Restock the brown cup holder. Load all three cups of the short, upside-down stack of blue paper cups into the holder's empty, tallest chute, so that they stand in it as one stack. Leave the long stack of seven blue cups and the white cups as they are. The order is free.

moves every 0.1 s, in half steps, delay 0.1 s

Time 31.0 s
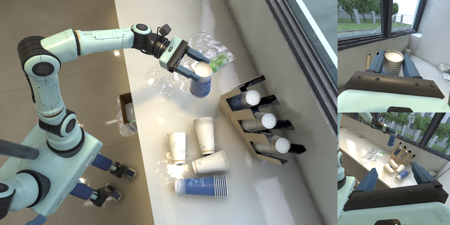C569 R408655228571515569568457440094e306619222 L519647336585512448447511416051e403620338

L602426441510490500500
L601432447511488498500e548542555
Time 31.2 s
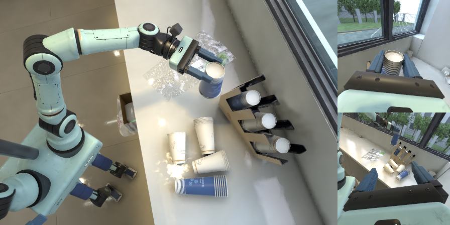C569 R408655228571515569568457440094e306619222 L527641331586514450449513415051e405621341

L601440453511488498500e565554552
L608458463509488498500
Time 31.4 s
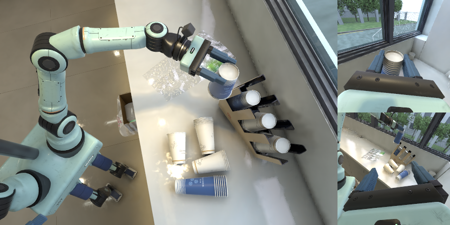C569 R408655228571515569568457440094e306619222 L536636326587515453451516414051e410625345

L617478469507490497500
L622508472506492499500e623588488
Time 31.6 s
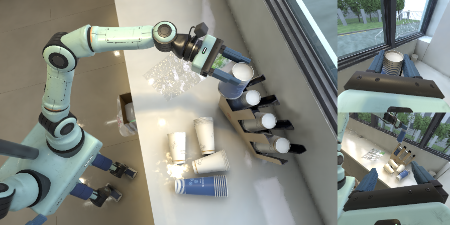C569 R408655228571515569568457440094e306619223 L544633324589516456454517413051e418631347

L623534476506494499500
L608546483506494499500
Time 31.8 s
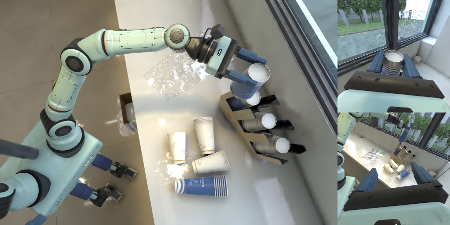C569 R408655228571515569568457440094e306619222 L554634322589516458455519413051e428639346

L586548489
L557538491504498501500
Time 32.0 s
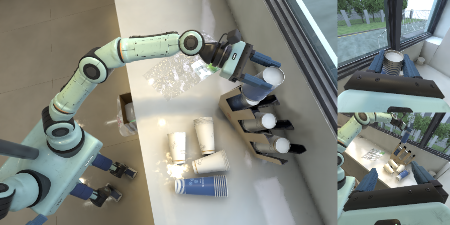C569 R408655228571516569568457440094e306619222 L562638321590516459457520412051e437646342

hold
hold
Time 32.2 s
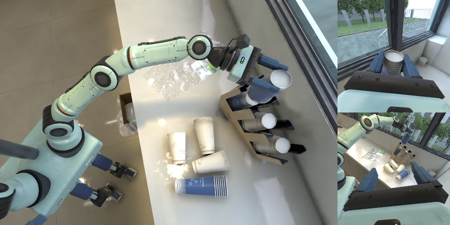C569 R408655228571515569568457440094e306619222 L566640321590517460457520412051e441651339

hold
hold
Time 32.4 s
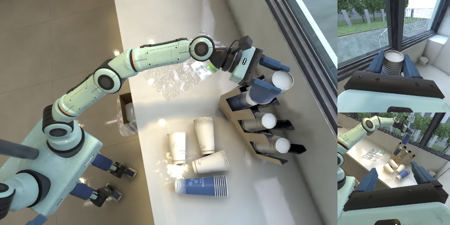C569 R408655228571515569568457440094e306619222 L566640320590517460457521412053e441651339

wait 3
L506526501503498505500
L510552502506496511500
